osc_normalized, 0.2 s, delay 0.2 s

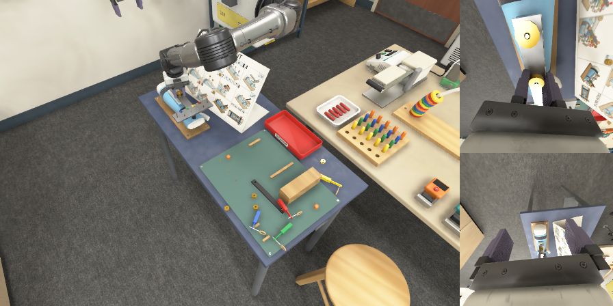R 380 -360 341, 0 0 -100, -100 -1 0, 94. L 408 26 138, 0 0 -100, -92 38 0, 26. Base. Camera 817 871 927, -38 -46 -80, -77 64 -1

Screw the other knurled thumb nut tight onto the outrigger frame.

[0.000, 0.000, 0.000, 0.000, 0.000, 0.000, -1.00, 0.000, 0.000, 0.000, 0.000, 0.001, -0.627, 1.00, 0.000, 0.000, 0.000]
